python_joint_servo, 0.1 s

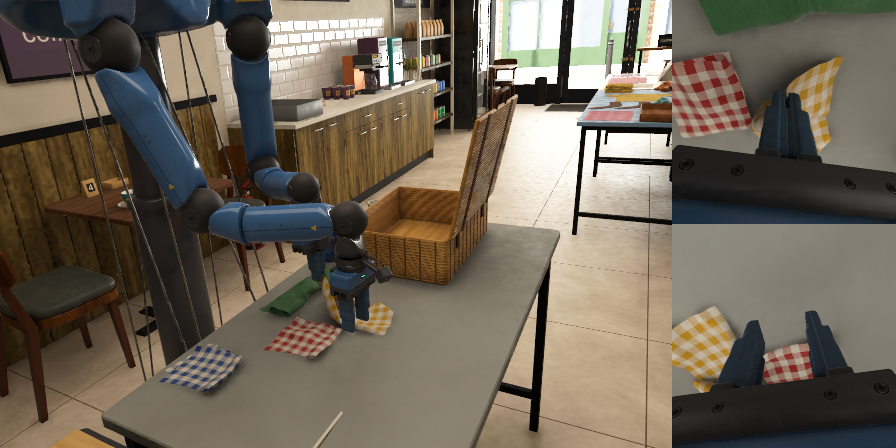R joints -14 17 77 0 -94 -159, 527 -103 889, 0 0 -100, -11 -99 0, 41. L joints -35 -9 109 -2 -95 16, 349 39 896, 10 -3 -99, 31 95 0, 2. Torso joints 797. Base. Camera 997 -924 1451, -49 80 -34, 87 49 -7
right.servo_j([-0.246, 0.298, 1.349, 0.000, -1.649, -2.783])
right.gripper.move(0.041)
left.servo_j([-0.605, -0.151, 1.906, -0.033, -1.659, 0.281])
left.gripper.move(0.002)
torso.move(0.797)
base.move(0.000, 0.000, 0.000)

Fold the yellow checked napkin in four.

right.servo_j([-0.247, 0.301, 1.344, 0.004, -1.643, -2.805])
left.servo_j([-0.618, -0.166, 1.912, -0.038, -1.644, 0.347])
left.gripper.move(0.003)
